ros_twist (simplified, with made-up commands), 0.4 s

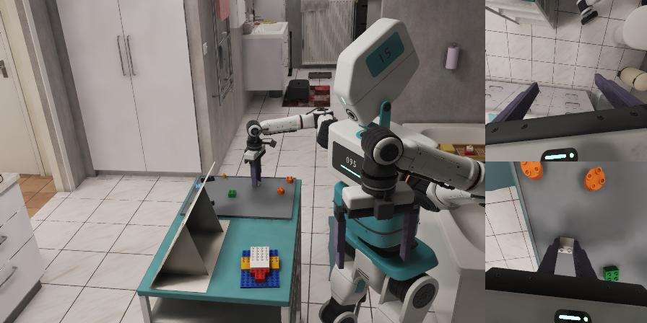R 176 -620 26, 0 0 -100, 78 63 0, 30. L 420 421 399, 0 0 -100, -94 34 0, 128. Base. Camera 972 1015 1016, -37 -82 -44, -90 43 -6

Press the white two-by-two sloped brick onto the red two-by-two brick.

right_twist: {linear: {x: 0.012, y: 0.026, z: 0.046}, angular: {x: 0.00, y: 0.00, z: -0.02}}
right_gripper: {position: 0.000}
left_twist: {linear: {x: 0.000, y: 0.000, z: 0.000}, angular: {x: 0.00, y: 0.00, z: 0.00}}
left_gripper: {position: 0.128}
cmd_vel: {linear: {x: 0.000, y: 0.000}, angular: {z: 0.000}}
